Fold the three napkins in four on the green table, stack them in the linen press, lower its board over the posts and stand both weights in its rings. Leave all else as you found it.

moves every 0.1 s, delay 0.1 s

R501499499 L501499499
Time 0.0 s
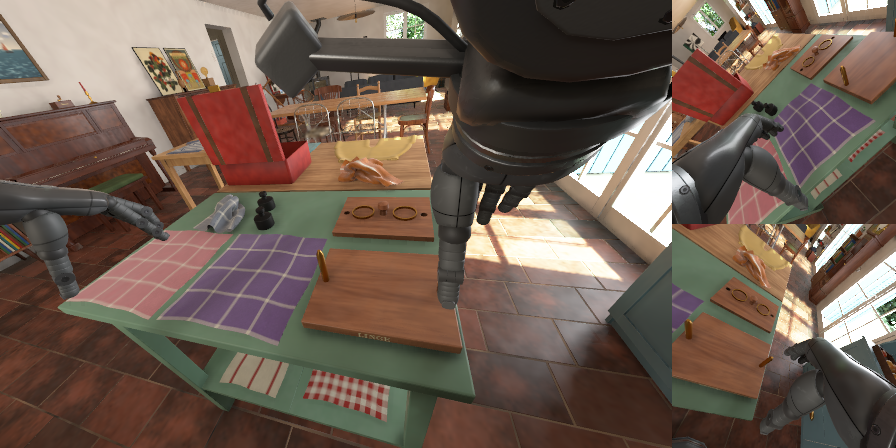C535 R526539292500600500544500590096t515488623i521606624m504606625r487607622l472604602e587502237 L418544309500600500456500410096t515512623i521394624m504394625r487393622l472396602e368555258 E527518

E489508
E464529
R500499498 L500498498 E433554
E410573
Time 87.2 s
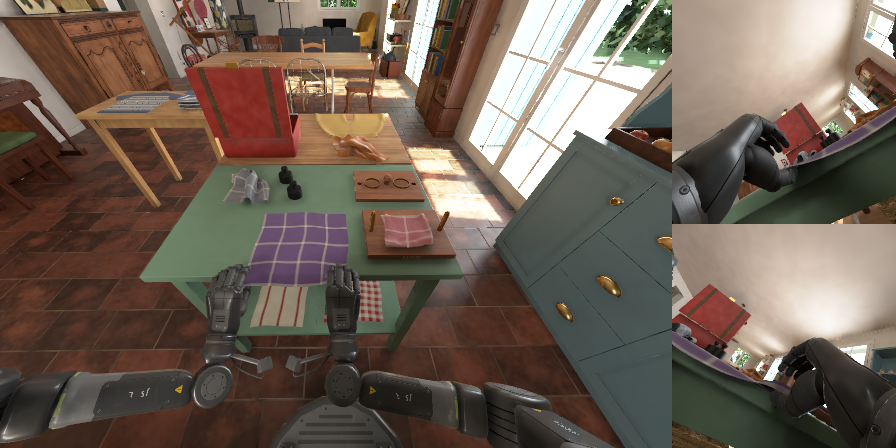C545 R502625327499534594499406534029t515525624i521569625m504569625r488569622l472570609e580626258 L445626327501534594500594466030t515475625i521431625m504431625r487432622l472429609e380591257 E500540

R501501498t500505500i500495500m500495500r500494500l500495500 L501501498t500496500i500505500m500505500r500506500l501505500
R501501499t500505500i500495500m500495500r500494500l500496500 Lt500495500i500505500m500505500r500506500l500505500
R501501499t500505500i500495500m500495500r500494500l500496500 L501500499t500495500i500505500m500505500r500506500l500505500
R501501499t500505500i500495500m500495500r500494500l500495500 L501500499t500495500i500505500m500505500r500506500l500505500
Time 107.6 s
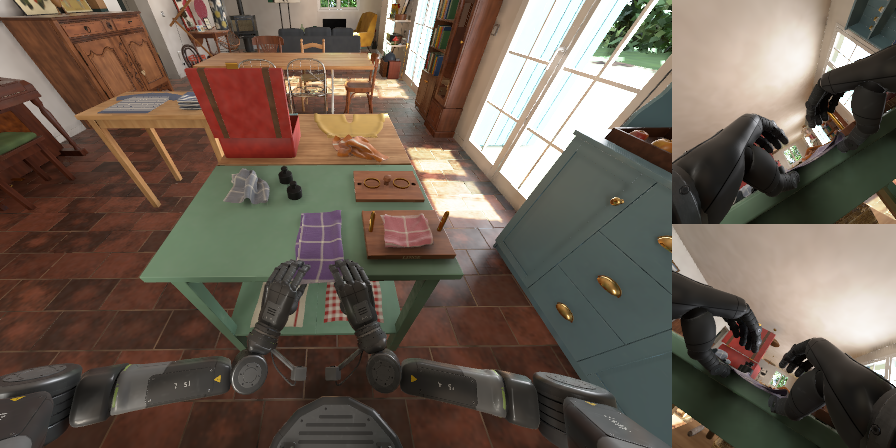C545 R503625327464534587487406532045t515517624i521577625m504577625r487577622l472579609e599617259 L482625327536534587487594468045t515483624i521423625m504424625r487423622l472420609e391604260 E500540

R501501499t500505500i500495500m500495500r500495500l500496500 L500501499i500504500m500505500r500505500l500505500
R501501499t500504500i500495500m500495500r500495500l500496500 Lt500496500i500504500m500505500r500505500l500505500
R501501499t500504500i500495500m500495500r500495500l500496500 L500501498t500496500i500504500m500505500r500505500l500505500
R500501499t500504500i500495500m500495500r500495500l500495500 Li500504500m500505500r500505500l500505500
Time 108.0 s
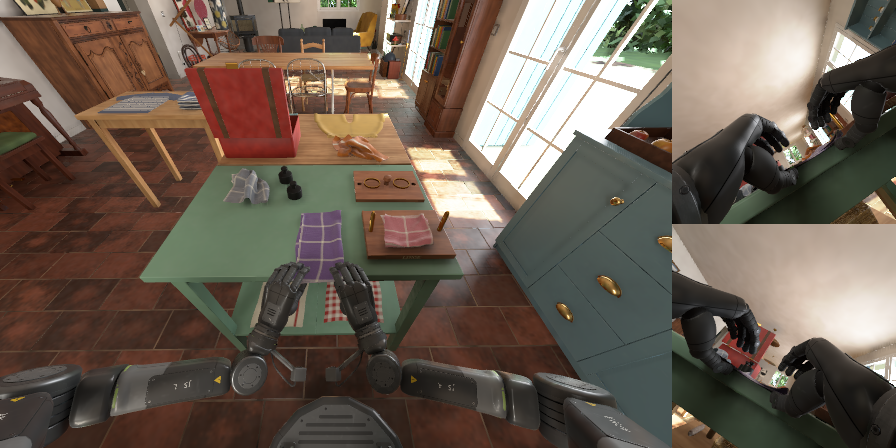C545 R503626327464534587487406532032t515523624i521570625m504570625r487570622l472574609e599617259 L482626327536534587487594468033t515477624i521429625m504430625r487430622l472427609e391604260 E500540

R500501498t500504500i500495500m500495500r500495500l500495500 L500501499t500496500i500504500m500505500r500505500l500505500
Rt500504500i500495500m500495500r500495500l500495500 L500501499t500496500i500504500m500505500r500505500l500505500
R501501499t500504500i500495500m500495500r500495500l500495500 L500501499t500496500i500504500m500505500r500505500l500505500
R501501499t500505500i500495500m500495500r500495500l500495500 L500501499t500496500i500504500m500505500r500505500l501506500
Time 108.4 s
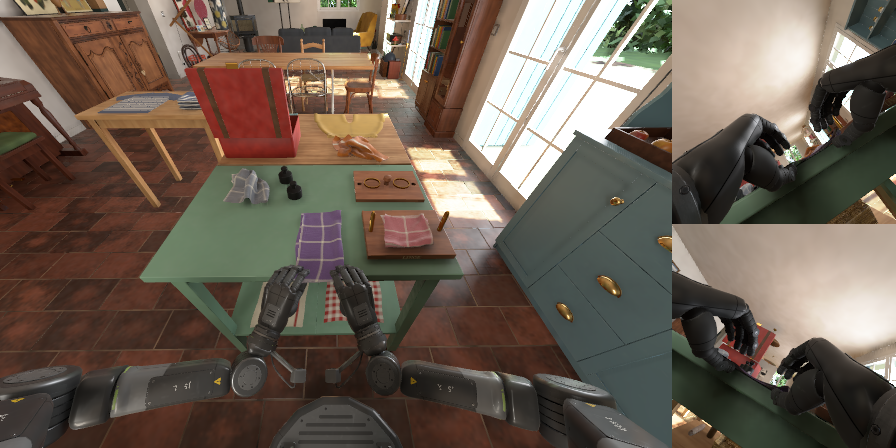C545 R503626327464534587487406532021t515527624i521564625m504564625r487564622l472568609e599617259 L482627327536534587487594468023t515473624i521434625m504437625r487436622l472434609e391604260 E500540

R501501499t500505500i500495500m500495500r500495500l500494500 L500501499t500496500i500504500m500505500r500505500l501506500
R501501499t500505500i500495500m500495500r500495500l500494500 Lt500496500i500504500m500505500r500506500l500506500
R501502499t500505500i500495500m500495500r500495500l500494500 L500501499t500495500i500504500m500505500r500506500l500505500
R500502499t499505500i500495500m500495500r500495500l500494500 L500502499t500495500i500504500m500505500r500506500l500505500
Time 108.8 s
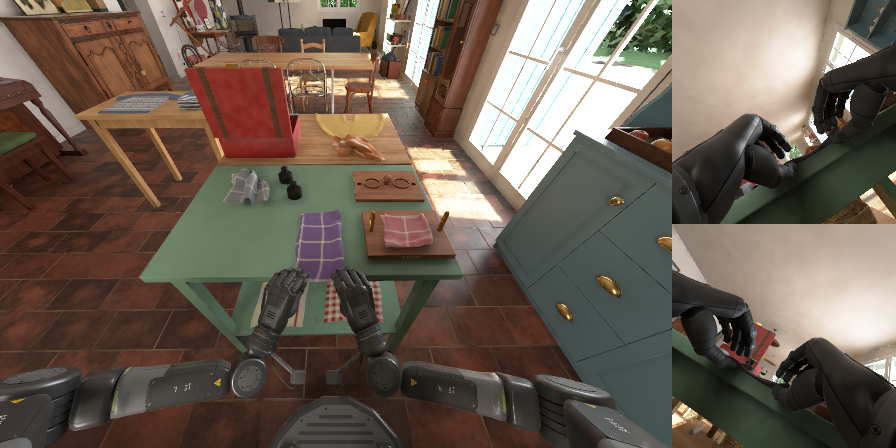C545 R503627326464534587487406532010t516533625i521558626m504558625r487558622l472560609e599617259 L482627326536534587487594468013t515468624i521439625m504443625r487443622l472441609e391604259 E500540

R500502499t499505500i500494500m500495500r500495500l500494500 L501502499t500495500i500504500m500505500r500506500l500506500
R500502499t500505500i500494500m500495500r500495500l500494500 L501502499t500495500i500504500m500505500r500506500l500506500
Rt500505500i500494499m500495500r500494500l500494500 Lt500495500i500504500m500505500r500506500l500506500
Rt500506500i500494499m500494500r500494500l501495500 Lt499495500i500505500m500506500
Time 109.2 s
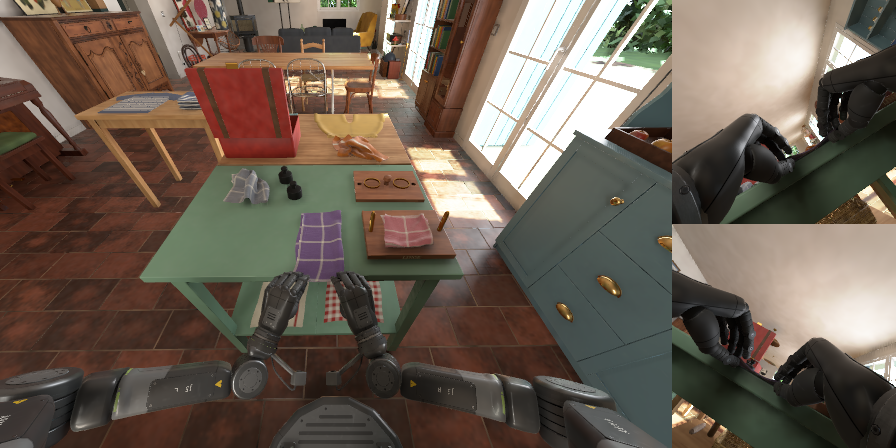C545 R503628326464534587487406532000t515537625i521552626m504552626r487551622l472552610e599618258 L482628326536534587487594468000t516462625i521444625m504449626r487451622l472449610e391605259 E500540

R501496502498500500500t500508499 L500496502498500500500t499495500i500505500
R501492504496500500500t500508498m500497499 L500491504496500500500t500493499i500506500
R500486507494500500500t501516495i499493497m500496497 L500486507493500500500t500494499i500507499
R500483509492500500500t502522492i499490496m500494496e504494508 L500483508492500500500t500495498e493488506
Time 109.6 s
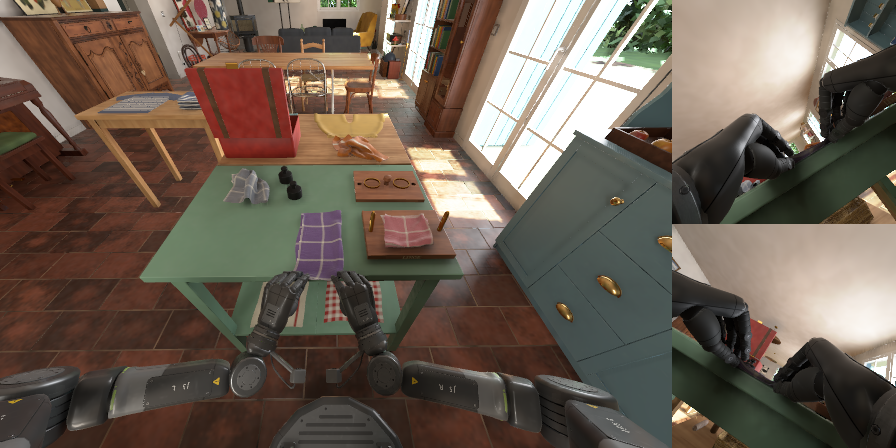C545 R503626327464539585487408537000t515539626i521549625m504549626r487547622l473549610e599617259 L482626327536539585487592463000t515462626i521447626m504451627r487453622l472451609e390603260 E500540

R500484508493500500500t502523491i499489495 L500484508493500500500t501488496m500504497
R501488506494500500500 L500489506494500501500t501481493i499509496m501506496
L500494503t502476491i499511495m501507496
R501497501i497491496 L500497500499500500500
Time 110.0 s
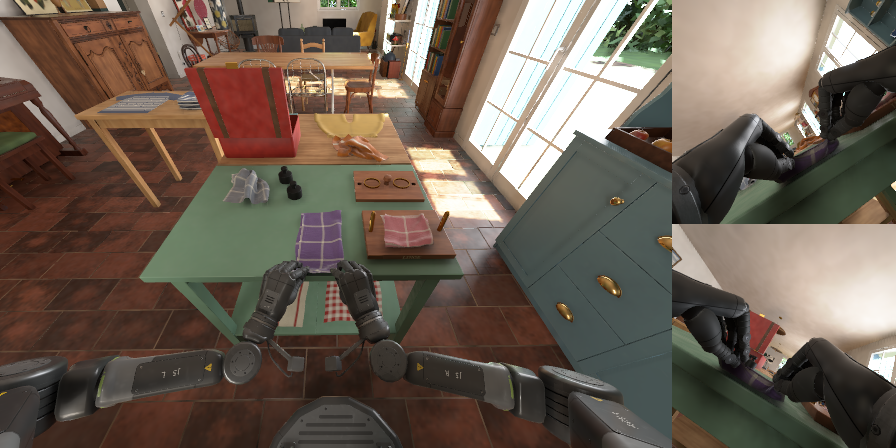C545 R503621330464546581487411544000t515542625i524549625m503548625r487547622l473549610e601615261 L482621330535546581486589456000t515461625i521448626m504451626r487453622l472451609e388599261 E500540

hold
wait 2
R500496503498500500500 L500496503498500500500
R500492506494500500500 L500492507494500500500
R500485512489500500500 L500485513489499500500
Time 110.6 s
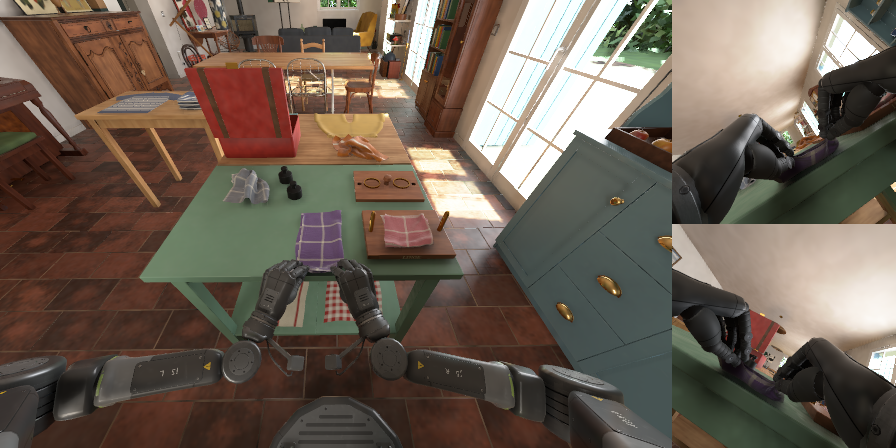C545 R503621330464547581487412545000t515542625i522549625m503548625r487547622l473549610e600615262 L482621330536547581487588455000t516461625i522447626m504451626r487453622l472451609e388599262 E500540

R500480516485500500500 L500481517485499500500
R499476520483500500500 L500477520483500500500
R499477521482499499500e499477533 L501477521482500500500
R499479523481499499500e498473536 L501478523481500500500
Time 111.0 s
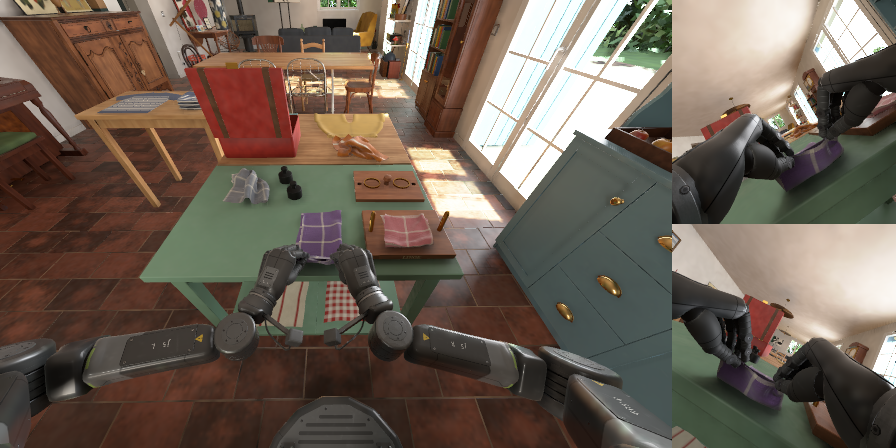C545 R502614336464561570487422561000t515543625i522549625m503548625r487547622l473549610e600611269 L482614336535562571487578438000t516460625i522447626m504451626r487453622l472451609e386593266 E500540

R500481526480500500500e496471534 L501481525481500500500e501468527
R499483528480500500500e494471532 L500483529481500500500
R500485531481499500500e494469530 L500486531480500500500
R500487532481499500500e492469529 L500487531480500499500
